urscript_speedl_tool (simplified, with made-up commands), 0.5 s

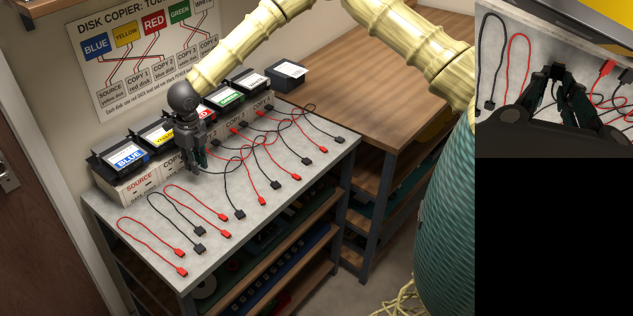R -182 797 908, 0 100 -1, 64 1 77, 23. Camera 861, -5 65 76, 100 7 0

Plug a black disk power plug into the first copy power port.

speedl(in_tool([0.036, 0.001, 0.022, 0.01, 0.00, 0.11]), a=5)
rq_move(255)
